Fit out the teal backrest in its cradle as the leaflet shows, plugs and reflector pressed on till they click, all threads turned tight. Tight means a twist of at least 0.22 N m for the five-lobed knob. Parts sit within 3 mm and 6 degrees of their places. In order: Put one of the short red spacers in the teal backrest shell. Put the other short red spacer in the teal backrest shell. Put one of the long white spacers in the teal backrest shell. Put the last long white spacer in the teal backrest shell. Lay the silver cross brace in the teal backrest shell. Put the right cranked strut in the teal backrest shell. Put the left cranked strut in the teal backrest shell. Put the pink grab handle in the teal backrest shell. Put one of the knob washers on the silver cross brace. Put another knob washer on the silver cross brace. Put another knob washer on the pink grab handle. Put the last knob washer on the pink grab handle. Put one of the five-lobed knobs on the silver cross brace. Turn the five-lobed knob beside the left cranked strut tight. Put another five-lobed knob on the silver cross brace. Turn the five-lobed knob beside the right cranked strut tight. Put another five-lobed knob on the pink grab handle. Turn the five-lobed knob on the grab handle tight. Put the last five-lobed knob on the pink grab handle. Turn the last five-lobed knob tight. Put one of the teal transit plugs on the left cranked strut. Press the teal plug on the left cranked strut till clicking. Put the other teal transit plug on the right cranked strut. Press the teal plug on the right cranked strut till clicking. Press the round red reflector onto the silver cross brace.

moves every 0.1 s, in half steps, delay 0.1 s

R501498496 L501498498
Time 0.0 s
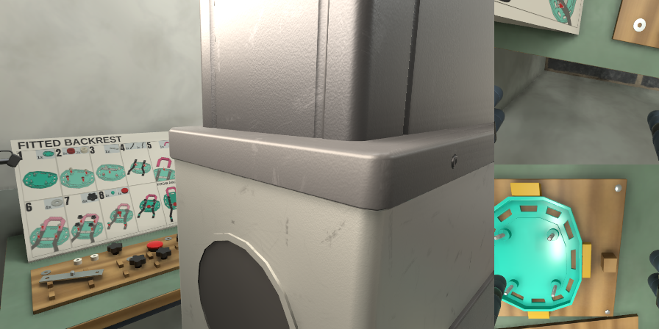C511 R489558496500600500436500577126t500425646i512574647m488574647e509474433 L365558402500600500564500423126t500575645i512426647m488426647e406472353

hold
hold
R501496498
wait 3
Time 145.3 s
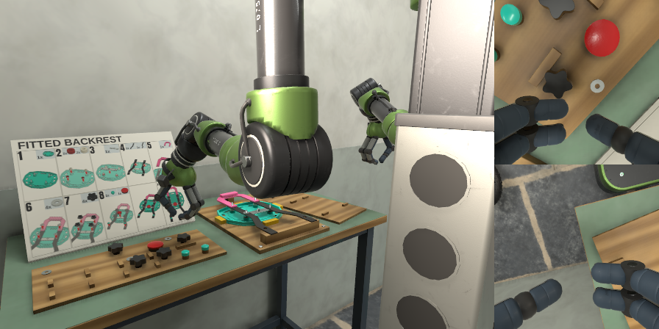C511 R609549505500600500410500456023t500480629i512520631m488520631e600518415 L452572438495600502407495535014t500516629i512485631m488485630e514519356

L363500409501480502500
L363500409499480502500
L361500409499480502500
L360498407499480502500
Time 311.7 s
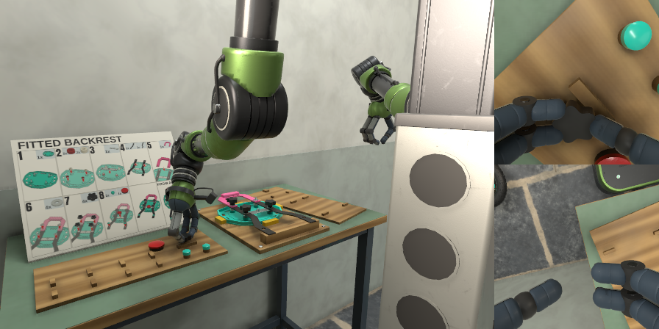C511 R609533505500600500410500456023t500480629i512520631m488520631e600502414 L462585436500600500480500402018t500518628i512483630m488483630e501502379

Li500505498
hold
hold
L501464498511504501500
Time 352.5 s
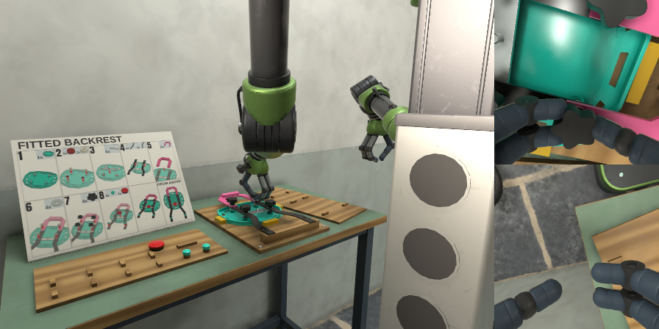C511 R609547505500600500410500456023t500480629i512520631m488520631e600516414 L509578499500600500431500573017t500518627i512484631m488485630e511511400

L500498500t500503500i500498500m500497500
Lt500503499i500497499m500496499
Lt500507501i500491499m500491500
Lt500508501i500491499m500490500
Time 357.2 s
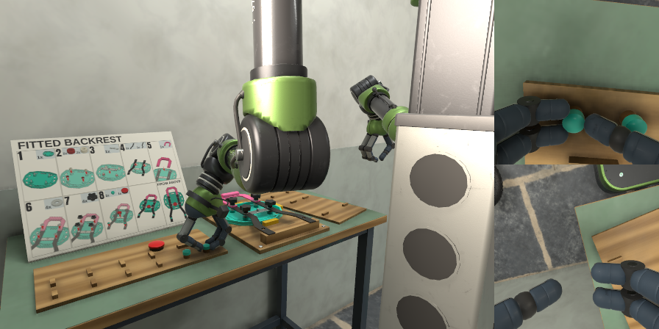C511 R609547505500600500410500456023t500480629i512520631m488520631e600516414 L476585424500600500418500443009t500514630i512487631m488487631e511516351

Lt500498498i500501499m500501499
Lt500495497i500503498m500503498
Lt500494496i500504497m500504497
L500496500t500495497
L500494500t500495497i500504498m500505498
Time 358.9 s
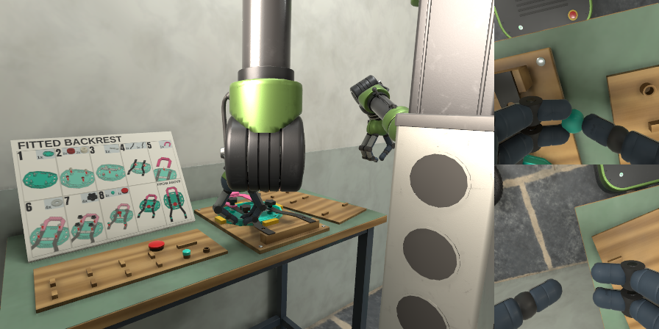C511 R609547505500600500410500456023t500480629i512520631m488520631e600516414 L502574436499600500402499478008t500513629i512487630m488488630e506517356

L559522524499526498500
L531522512501514498500
hold
hold
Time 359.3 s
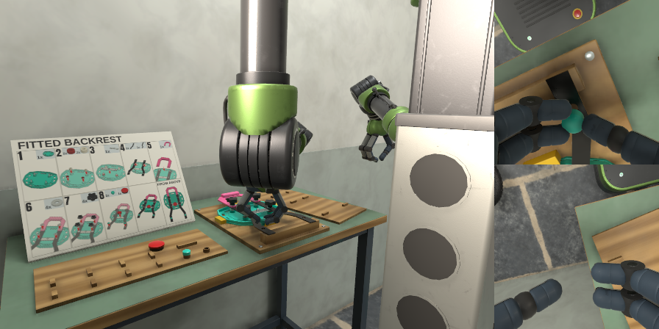C511 R609547505500600500410500456023t500480629i512520631m488520631e600516414 L512577441499600499400499494008t500513629i512487630m488488630e506517359

hold
hold
hold
L498502499
L495504497
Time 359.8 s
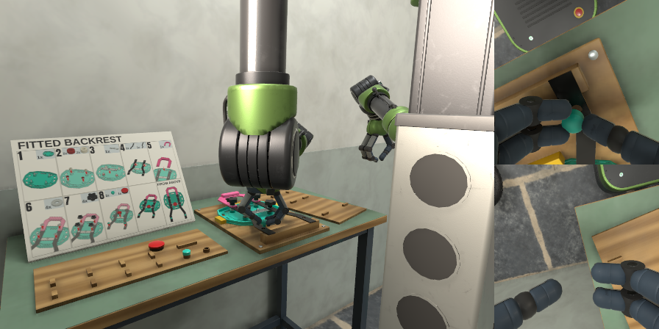C511 R609547505500600500410500456023t500480629i512520631m488520631e600516414 L512577441500600500400500494008t500513629i512487630m488488630e506517359

L495506497
L497508497
L499510498
L501510498
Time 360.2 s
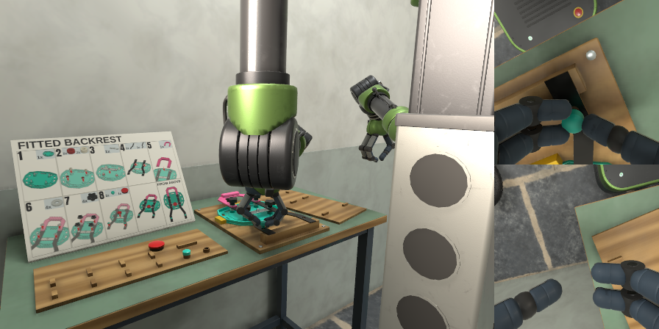C511 R609547505500600500410500456023t500480629i512520631m488520631e600516414 L511578441500600500400500494008t500513629i512487630m488488630e506517359

L501510498
L501510498
L499510498
L499500498
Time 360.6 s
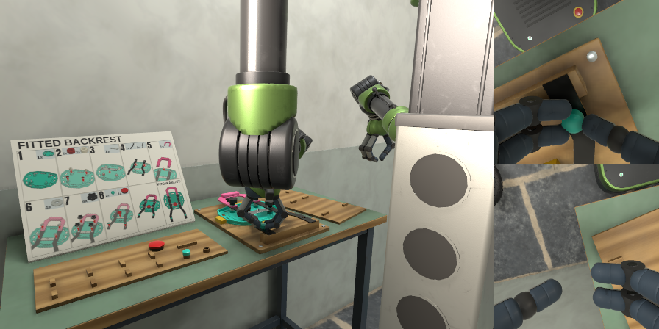C511 R609547505500600500410500456023t500480629i512520631m488520631e600516414 L511580441500600500400500494008t500512628i512487630m488488630e506517359

Lt500496499m500505497
hold
hold
hold
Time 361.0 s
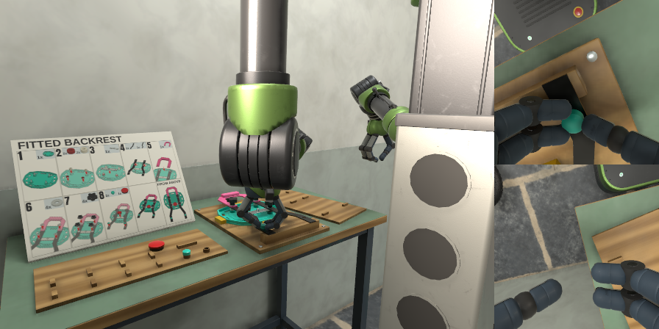C511 R609547505500600500410500456023t500480629i512520631m488520631e600516414 L511580441500600500400500494008t500513629i512487630m488488630e506517359

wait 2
Lt500498499i500502499m500502499
Lt500501500i500499500m500500501
Lt500502500i500498500m500499500
Lt500503500i500497500m500497500
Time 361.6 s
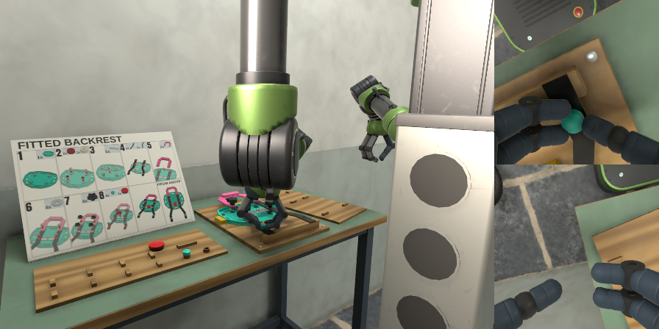C511 R609547505500600500410500456023t500480629i512520631m488520631e600516414 L511580441500600500400500494010t500513629i512486630m488487631e506517359

Lt500504500i500496500m500496499
Lt500507501i500494500m500494500
Li500496500
hold
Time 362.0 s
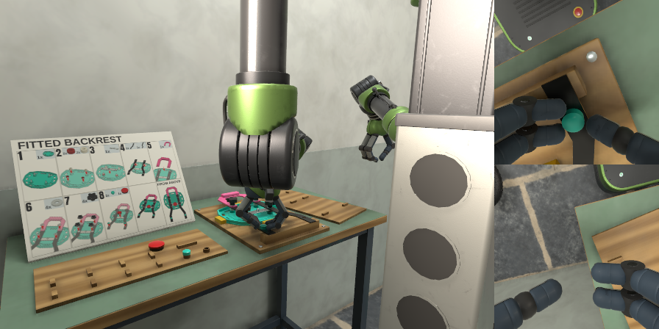C511 R609547505500600500410500456023t500480629i512520631m488520631e600516414 L511580441500600500400500494020t500519629i512481630m488482630e506517359

hold
hold
L508488498
L518470499
L525468501
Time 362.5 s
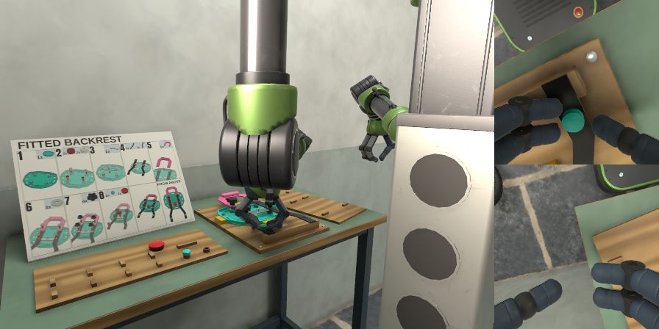C511 R609547505500600500410500456023t500480629i512520631m488520631e600516414 L511579441500600500400500494024t500521629i512480630m488480631e506517359

L528484502
L523504502
L515514500
L506514500
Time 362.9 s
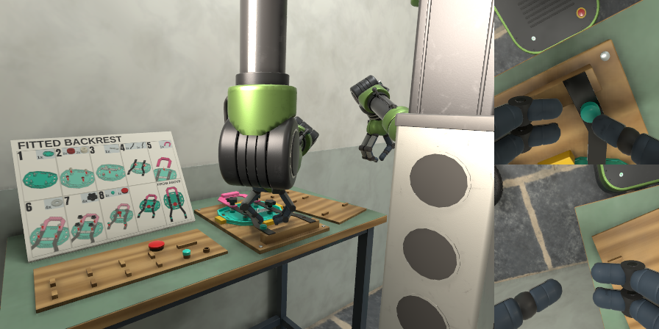C511 R609547505500600500410500456023t500480629i512520631m488520631e600516414 L516577441500600500400500494024t500521629i512480630m488480631e506517361

L501514498
L499518498t500500501
L501520498
L501524498t500501503
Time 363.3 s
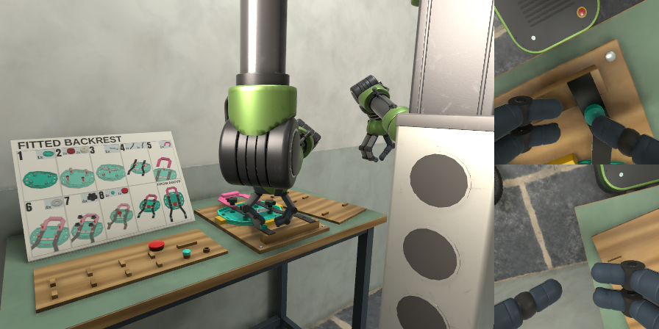C511 R609547504500600500410500456023t500480629i512520631m488520631e600516414 L516578441499600500400499494023t500520627i512480630m488480631e506517361

L503526497
L504528499t500502505
L504526499
Lt500503506
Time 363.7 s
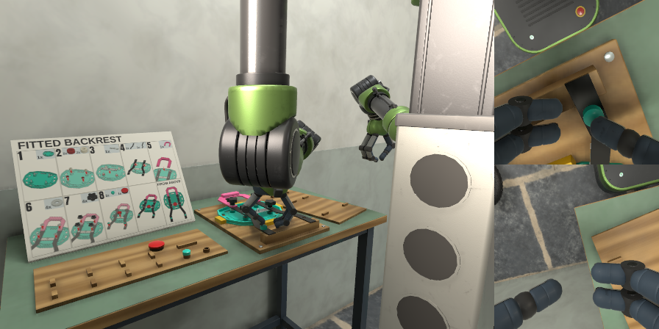C511 R609547504500600501410500456023t500480629i512520631m488520631e600516414 L515578441498600500400498494022t500519626i512480630m488480631e506517361

Lt500503507
Lt500504508
hold
L504522499t500505508
L504506499t500505508
L499490496499500496500t500504505
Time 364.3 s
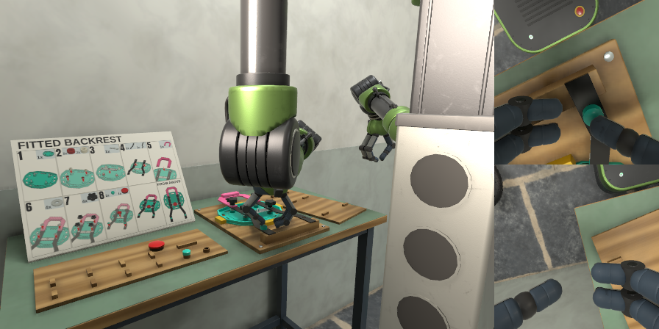C511 R609547504500600501410500456023t500480629i512520631m488520631e600516414 L515578441498600500400498494022t500519628i512480630m488480631e506517361

L482474489499494496500t500500501i500502500m500502500
L456462477499486496500t500496497i500505499m500505499
L419464459501474498500t500498498i500501500m500501500
L387480441501464498500
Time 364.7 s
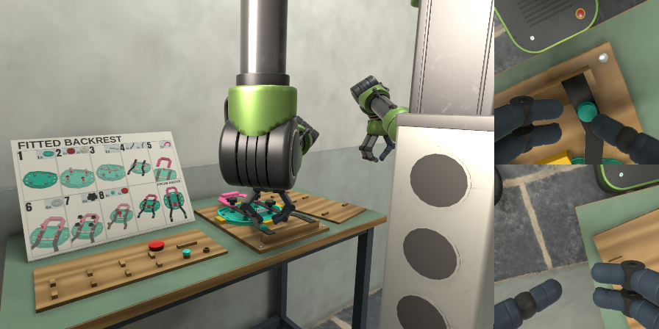C511 R609547505500600500410500456023t500480629i512520631m488520631e600517415 L510573439500600500401500487018t500518629i512483630m488483630e505517358

L365494429500458500500t500501501
L358500427500456500500
L358500427499454502500
L361502430499454502500
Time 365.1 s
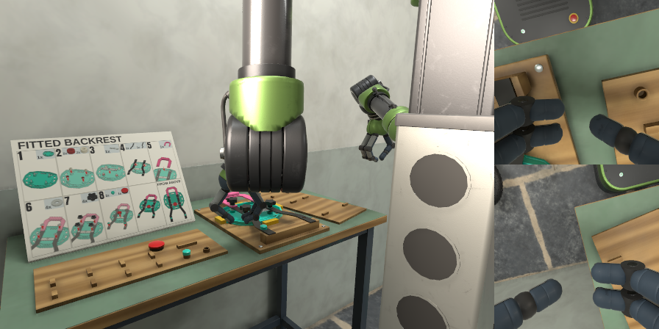C511 R609547505500600500410500456023t500480629i512520631m488520631e600516415 L487572427501600500407501463020t500519629i512482630m488482630e509516348

L373512435499458502500
L392526444501466502500
L428542461501478502500
L460546478501488502500
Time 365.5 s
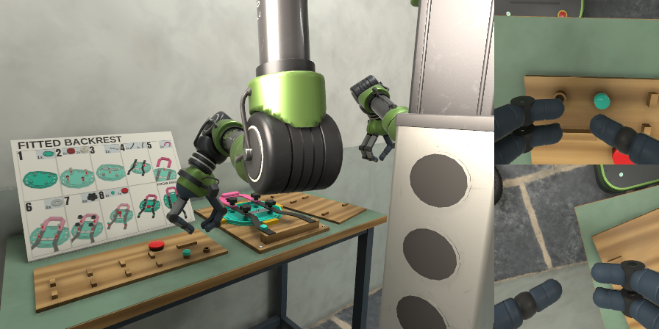C511 R609547505500600500410500456023t500480629i512520631m488520631e600516415 L469574418501600500416501445020t500519629i512482630m488482630e516515348

L485536492
hold
hold
hold
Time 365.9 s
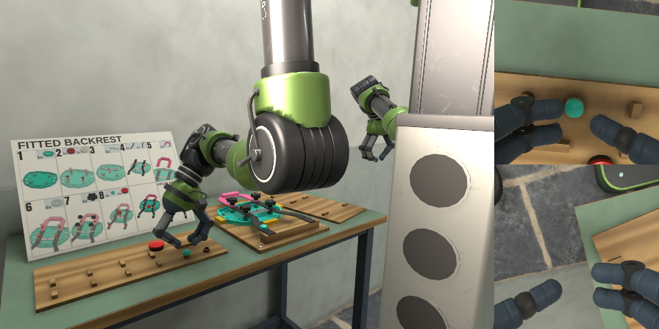C511 R609547505500600500410500456023t500480629i512520631m488520631e600516414 L466580417501600500418501443020t500519629i512482630m488482630e516516349

L500500500501498502500
L499502498501492502500
L500506500499488502500
L500514500500486500500
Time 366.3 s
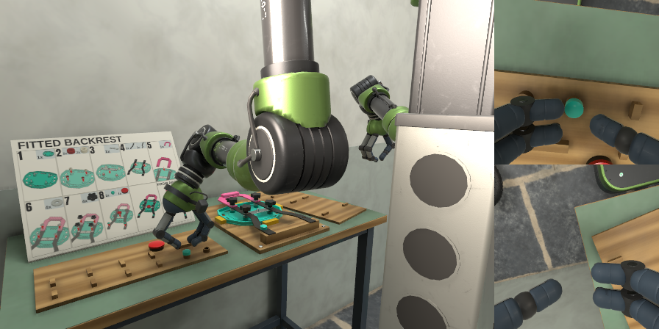C511 R609547505500600500410500456023t500480629i512520631m488520631e600516414 L466580417500600500420500440020t500519629i512482630m488482630e516516349

L500522500500488500500
L499526498
L499526498500496500500
L501518498
